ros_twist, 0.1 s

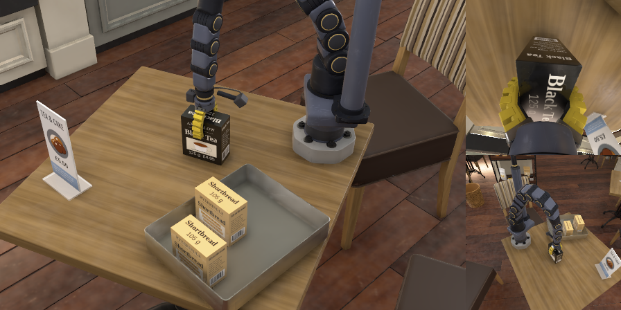R 305 58 843, 0 0 -100, 38 92 0, 55. Camera 194 1267 1776, 3 -76 -65, -100 -4 1

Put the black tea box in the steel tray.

twist: {linear: {x: -0.004, y: 0.003, z: 0.053}, angular: {x: 0.00, y: 0.00, z: 0.00}}
gripper: {position: 0.045}
